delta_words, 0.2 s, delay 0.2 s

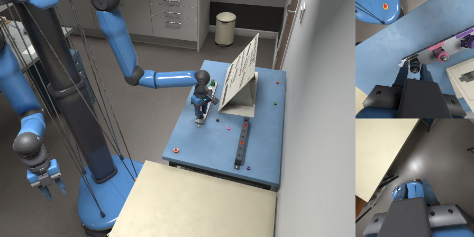R -469 839 480, 12 97 -22, -88 0 -47, 40. L 79 963 995, 0 100 0, 82 0 58, 33. Base. Camera 1067, -3 71 71, 100 4 0

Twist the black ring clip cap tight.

R right 0 L right 0 ccw 16 close 33 B500500500
